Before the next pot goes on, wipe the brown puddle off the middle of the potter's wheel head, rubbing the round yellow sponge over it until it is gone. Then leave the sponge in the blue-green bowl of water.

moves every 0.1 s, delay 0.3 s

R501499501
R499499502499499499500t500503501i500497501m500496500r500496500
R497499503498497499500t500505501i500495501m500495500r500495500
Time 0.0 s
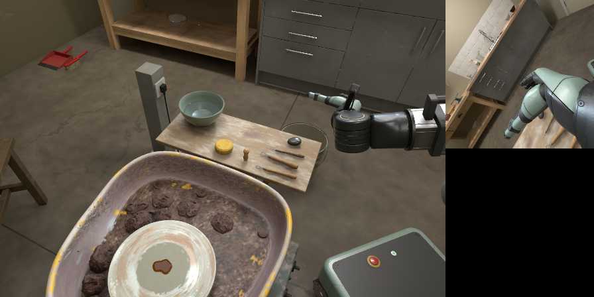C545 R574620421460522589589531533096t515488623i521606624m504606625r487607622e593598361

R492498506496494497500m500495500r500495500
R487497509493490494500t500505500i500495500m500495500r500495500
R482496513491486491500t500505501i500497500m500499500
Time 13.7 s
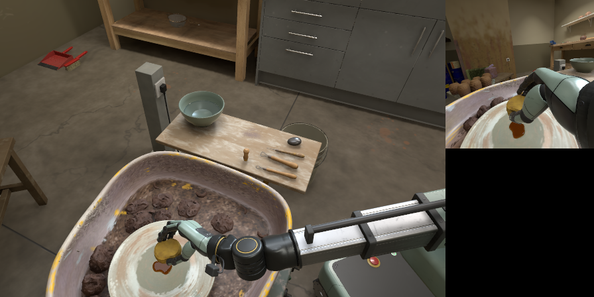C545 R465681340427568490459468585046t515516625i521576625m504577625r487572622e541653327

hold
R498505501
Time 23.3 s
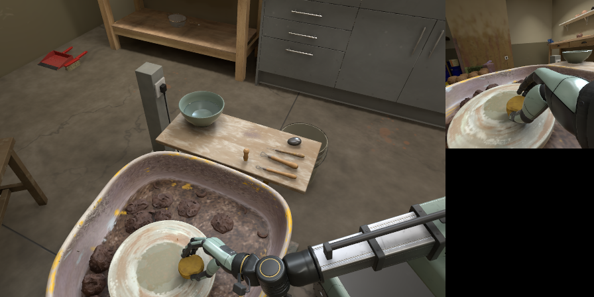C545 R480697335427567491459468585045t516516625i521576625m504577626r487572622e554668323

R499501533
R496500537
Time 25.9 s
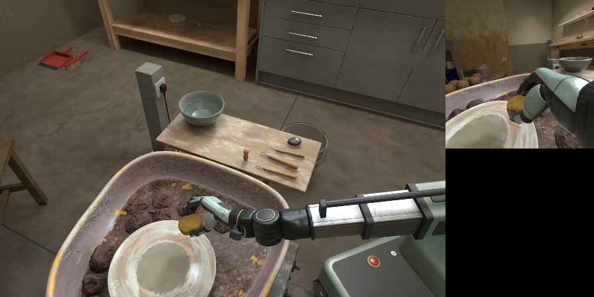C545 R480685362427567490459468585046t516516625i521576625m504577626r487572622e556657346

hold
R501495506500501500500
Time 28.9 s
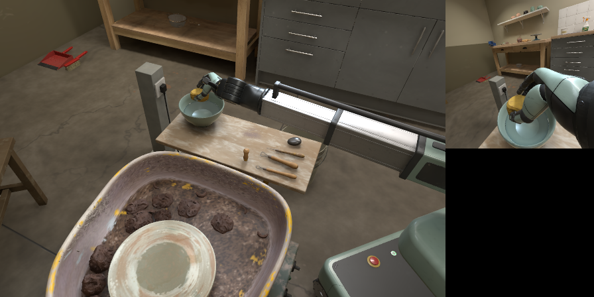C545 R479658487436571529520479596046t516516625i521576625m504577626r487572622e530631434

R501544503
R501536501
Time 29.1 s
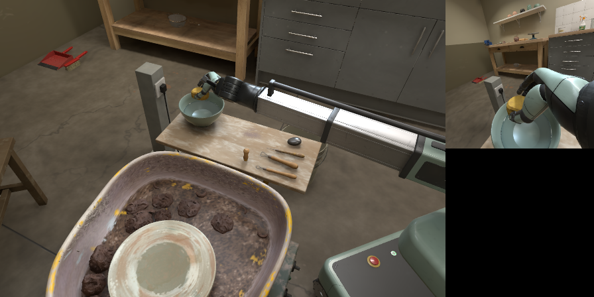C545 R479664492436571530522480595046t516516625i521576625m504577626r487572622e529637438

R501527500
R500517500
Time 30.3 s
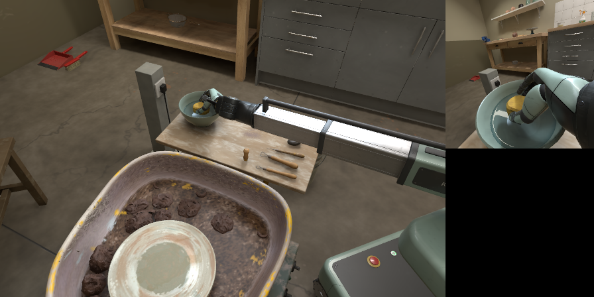C545 R479680493436571530522479595051t515513625i521579626m503579626r488576622e529650438

R501498500t500497500m500502500
R502493500i500501500
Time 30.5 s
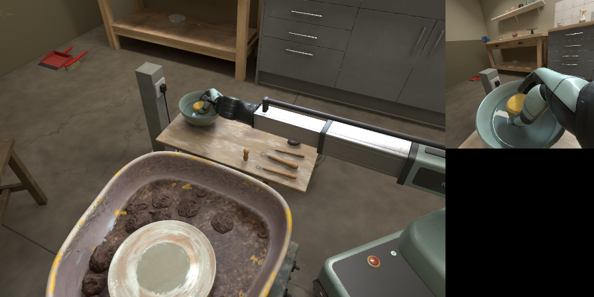C545 R479680493436571530522479595072t515504625i521590626m503590626r487590622e529650438

R503486499
R506471498t500501500
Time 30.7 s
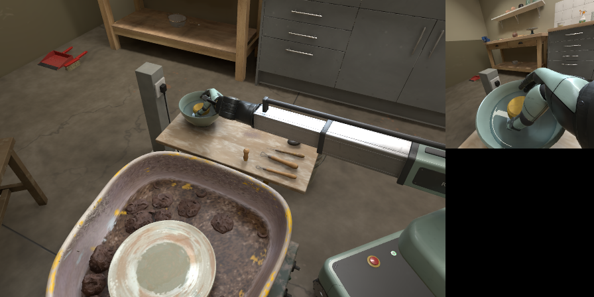C545 R479680493436571530522479595080t515500624i521593625m504595625r487595622e529650438

R510458496
R518446492501500501500
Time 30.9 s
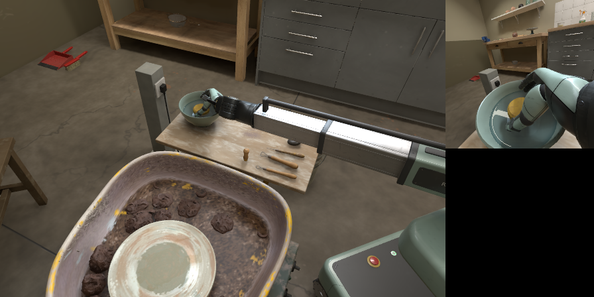C545 R479680493436571530522479595081t515498625i521594625m504595625r487595621e529649438

R528441488501500502500
R539442482502500504500
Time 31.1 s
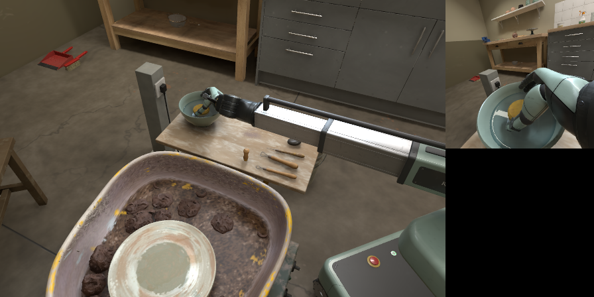C545 R480678493436571530522479595081t515499625i521594625m504594625r487595621e530647438

R547447479502500505500
R550454477503500506500
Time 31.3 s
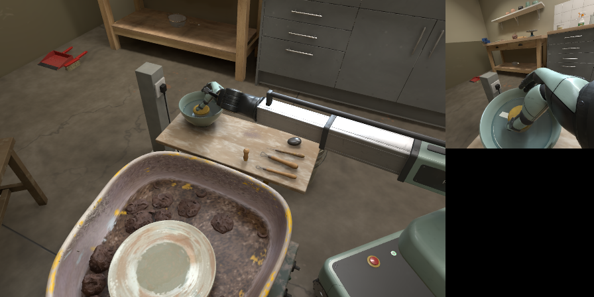C545 R482668492436571530522479595080t515499625i521594625m504594625r487595621e533638436

R548460478503500506500
R539469482
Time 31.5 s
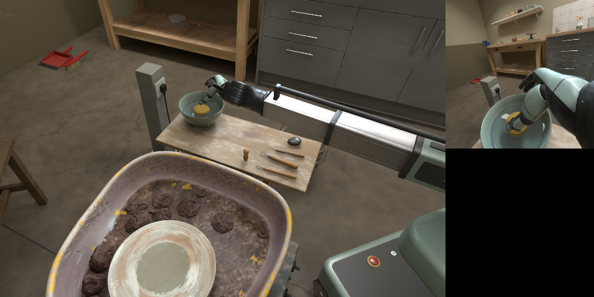C545 R486662490435570531523479595080t515499625i521594625m504594625r487595621e536634435

R529478487501500503500
R517487493
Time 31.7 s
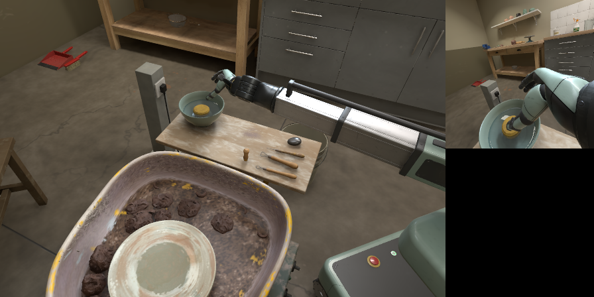C545 R493654486433568532523478595080t515499625i521594625m504594625r487595621e544629431

hold
hold
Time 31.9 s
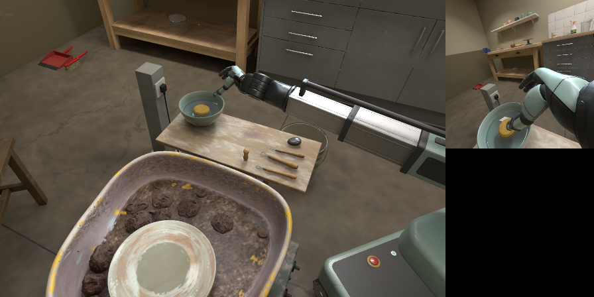C545 R501648483431565533524478594080t515499625i521594625m504594625r487595621e554624426

hold
hold
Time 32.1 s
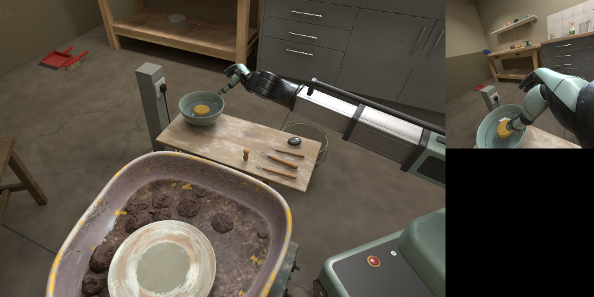C545 R504646482431564533524478594080t515499625i521594625m504594625r487595621e556624425

hold
hold
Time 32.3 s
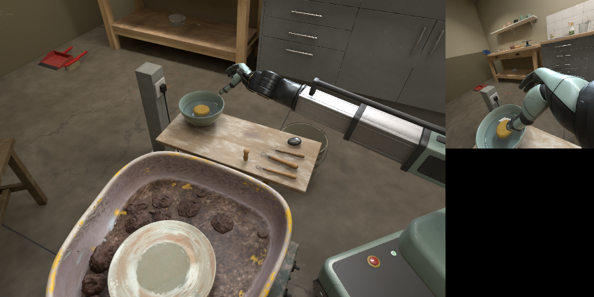C545 R504646481431564533524478594080t515499625i521594625m504594625r487595621e556623425

hold
hold
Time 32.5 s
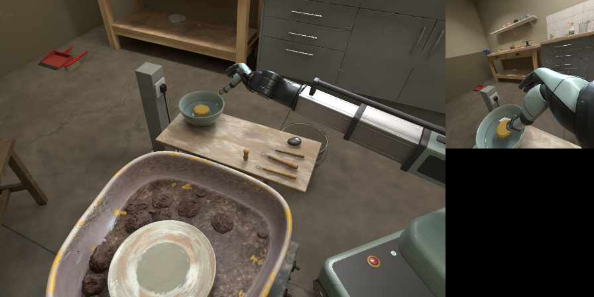C545 R504646481431564533524478594080t515499625i521594625m504594625r487595621e556623425

hold
hold
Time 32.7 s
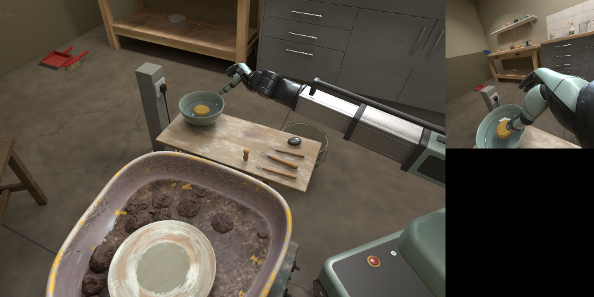C545 R504646481431564533524478594080t515499625i521594625m504594625r487595621e556623425

hold
hold
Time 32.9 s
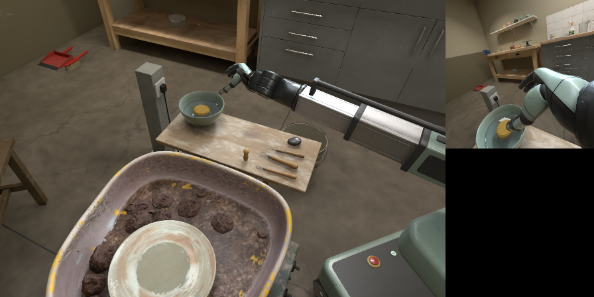C545 R504646481431564533524478594080t515499625i521594625m504594625r487595621e556623425

hold
hold
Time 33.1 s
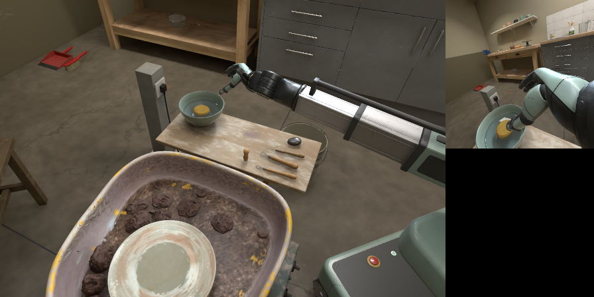C545 R504646481431564533524478594080t515499625i521594625m504594625r487595621e556623425

hold
hold
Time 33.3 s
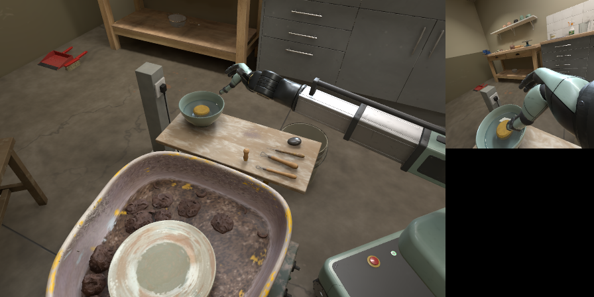C545 R504646481431564533524478594080t515499625i521594625m504594625r487595621e556623425

hold
hold
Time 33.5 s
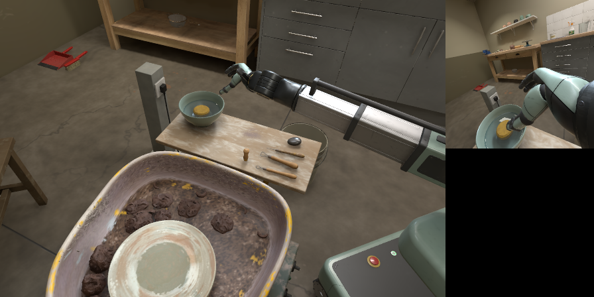C545 R504646481431564533524478594080t515499625i521594625m504594625r487595621e556623425

done
